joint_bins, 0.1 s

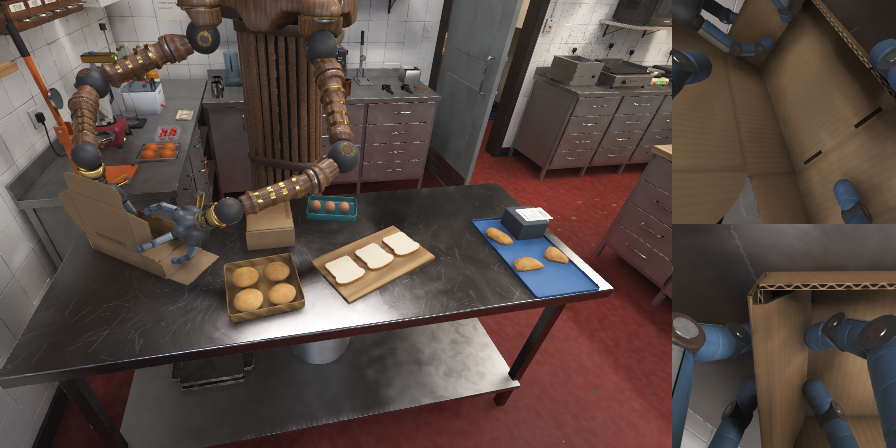R joints 55 72 -105 92 71 -76 6, 682 -331 912, 0 0 -100, 81 58 0, 56, tips 0 -38 179, 37 -1 179, 0 38 179, -37 0 179. L joints 37 53 -91 79 108 -43 8, 728 -85 970, 8 -87 -49, -97 4 -23, 175, tips 0 101 180, 90 0 181, 0 -94 182, -86 0 182. Torso joints 475. Base. Camera 1481 674 1723, -78 -19 -59, -26 96 4

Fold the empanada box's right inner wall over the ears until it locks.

128 128 128 128 128 128 128 67 128 130 128 129 129 128 128 126 128 130 128 128 128 128 128 128 128 128 128 225 128 128 128 128 128 128 128 128 128 128 128 128 128 128 128 128
